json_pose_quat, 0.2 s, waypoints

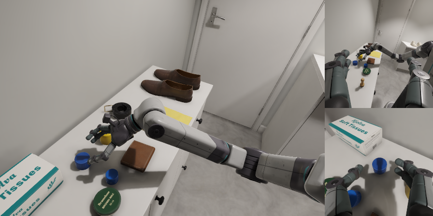R 691 -246 77, 62 52 -59, 64 -77 0, 73, tips 0 -45 146, 12 44 147, -12 44 147. L 475 121 354, 13 -99 -7, -98 -13 15, 126, tips 0 75 145, 12 -74 147, -12 -74 147. Camera 363 48 603, 27 -73 -63, -90 -43 11
{"right": {"position": [0.691, -0.246, 0.077], "rotation": [0.156, -0.837, -0.304, -0.427], "gripper": 0.073, "thumb": [0.000, -0.045, 0.146], "index": [0.012, 0.044, 0.147], "middle": [-0.012, 0.044, 0.147]}, "left": {"position": [0.475, 0.121, 0.354], "rotation": [0.488, 0.584, -0.442, 0.476], "gripper": 0.126, "thumb": [0.000, 0.075, 0.145], "index": [0.012, -0.074, 0.147], "middle": [-0.012, -0.074, 0.147]}}

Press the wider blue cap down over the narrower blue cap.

{"right": {"position": [0.697, -0.241, 0.066], "gripper": 0.066, "thumb": [0.000, -0.041, 0.146], "index": [0.012, 0.040, 0.147], "middle": [-0.012, 0.040, 0.147]}}
